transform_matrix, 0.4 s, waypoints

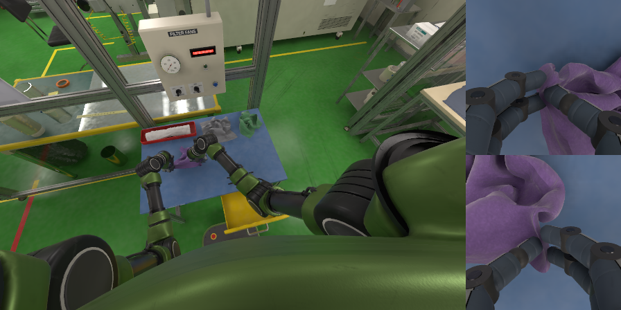R 534 78 902, 15 0 -99, 0 -100 0, 0, tips 0 -9 146, 12 5 146, -12 8 147. L 535 239 902, 15 0 -99, 90 -42 14, 0, tips 0 9 144, 12 -6 146, -12 -3 146. Base. Camera 96 -14 1734, 45 -11 -88, -23 -97 0
right matrix: 0.988 -0.003 0.153 0.534 -0.002 -1.000 -0.004 0.078 0.153 0.003 -0.988 0.902; gripper: 0.000; thumb: 0.000 -0.009 0.146; index: 0.012 0.005 0.146; middle: -0.012 0.008 0.147
left matrix: 0.417 0.896 0.153 0.535 0.907 -0.422 0.002 0.239 0.066 0.138 -0.988 0.902; gripper: 0.000; thumb: 0.000 0.009 0.144; index: 0.012 -0.006 0.146; middle: -0.012 -0.003 0.146
base: 0.000 0.000 0.000

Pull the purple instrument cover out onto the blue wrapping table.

right matrix: 0.995 0.003 0.097 0.496 0.004 -1.000 -0.004 0.077 0.096 0.004 -0.995 0.873; thumb: 0.000 0.020 0.129; index: 0.012 -0.015 0.135; middle: -0.012 -0.014 0.135
left matrix: 0.421 0.902 0.098 0.497 0.906 -0.423 -0.001 0.239 0.041 0.089 -0.995 0.874; thumb: 0.000 -0.014 0.131; index: 0.012 0.012 0.137; middle: -0.012 0.016 0.136
